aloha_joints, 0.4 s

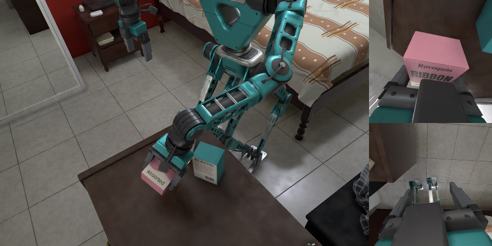R joints 97 40 -84 105 -82 99 -114, 430 -150 211, 0 0 -100, 0 -100 0, 94. L joints 73 24 -59 42 -106 67 22, 699 231 94, 40 -28 -87, -12 93 -35, 84. Torso joints 80. Camera 903 611 749, -44 -52 -73, -69 72 -10
[1.280, 0.424, -1.035, 0.732, -1.853, 1.169, 0.384, 0.89, 1.701, 0.700, -1.469, 1.832, -1.425, 1.724, -1.993, 1.00, 0.080]

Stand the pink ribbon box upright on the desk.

[1.282, 0.491, -0.953, 0.781, -1.780, 1.194, 0.609, 0.87, 1.701, 0.701, -1.468, 1.833, -1.425, 1.724, -1.993, 1.00, 0.080]
